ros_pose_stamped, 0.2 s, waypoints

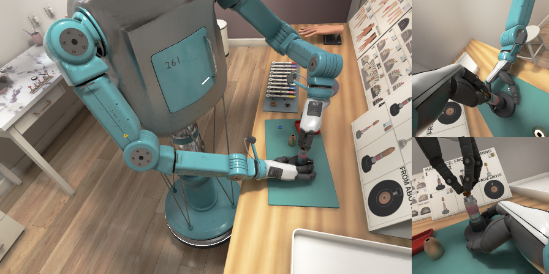R 439 126 21, 1 86 -51, 99 4 10, 67, tips 17 14 125, 22 91 128, 5 101 126. L 449 130 130, 0 0 -100, -42 91 0, 4, tips 15 -37 125, 24 -55 126, 6 -57 126. Base. Camera 663 -383 719, -56 42 -71, 70 70 -14
right_pose: {position: {x: 0.4394, y: 0.1264, z: 0.0212}, orientation: {x: -0.584, y: -0.645, z: -0.371, w: 0.325}}
right_gripper: {position: 0.0674}
right_thumb: {thumb_x: 0.0166, thumb_y: 0.0140, thumb_z: 0.1248}
right_index: {index_x: 0.0222, index_y: 0.0914, index_z: 0.1277}
right_middle: {middle_x: 0.0053, middle_y: 0.1014, middle_z: 0.1256}
left_pose: {position: {x: 0.4494, y: 0.1298, z: 0.1298}, orientation: {x: -0.214, y: 0.977, z: 0.001, w: 0.003}}
left_gripper: {position: 0.0039}
left_thumb: {thumb_x: 0.0153, thumb_y: -0.0368, thumb_z: 0.1250}
left_index: {index_x: 0.0240, index_y: -0.0546, index_z: 0.1256}
left_middle: {middle_x: 0.0063, middle_y: -0.0568, middle_z: 0.1259}
base: {forward: 0.0000, left: 0.0000, turn_left: 0.000}

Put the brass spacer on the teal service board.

right_pose: {position: {x: 0.4395, y: 0.1267, z: 0.0204}, orientation: {x: -0.587, y: -0.643, z: -0.366, w: 0.329}}
right_gripper: {position: 0.0525}
right_thumb: {thumb_x: 0.0199, thumb_y: 0.0435, thumb_z: 0.1180}
right_index: {index_x: 0.0180, index_y: 0.0820, index_z: 0.1278}
right_middle: {middle_x: 0.0074, middle_y: 0.0790, middle_z: 0.1253}
left_pose: {position: {x: 0.4494, y: 0.1298, z: 0.1458}, orientation: {x: -0.214, y: 0.977, z: 0.001, w: 0.002}}
left_gripper: {position: 0.0000}
left_thumb: {thumb_x: 0.0162, thumb_y: -0.0470, thumb_z: 0.1218}
left_index: {index_x: 0.0229, index_y: -0.0514, index_z: 0.1240}
left_middle: {middle_x: 0.0061, middle_y: -0.0524, middle_z: 0.1243}
